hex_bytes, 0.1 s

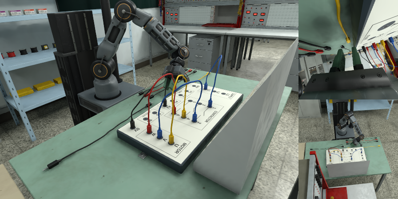R 79 372 841, -37 67 -65, 76 -19 -63, 22. Base. Camera 431, -2 46 89, 100 5 0

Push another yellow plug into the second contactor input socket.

7E67FF887812880817DCD800800800
